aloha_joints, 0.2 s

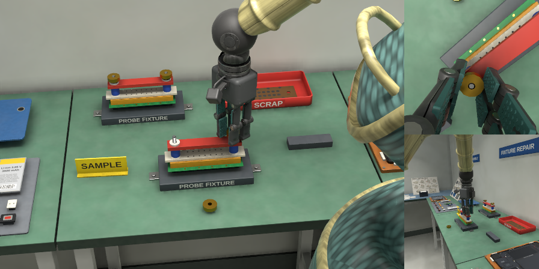R joints 150 19 23 116 -37 -48 126, 647 -152 112, 0 1 -100, 100 6 0, 25. Torso joints 479. Camera -243 524 963, 66 -44 -61, -57 -82 -3
[2.625, 0.340, 0.408, 2.024, -0.650, -0.838, 2.204, 0.22, 0.479]

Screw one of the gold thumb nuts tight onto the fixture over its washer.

[2.639, 0.313, 0.386, 2.024, -0.629, -0.832, 2.272, 0.33, 0.478]
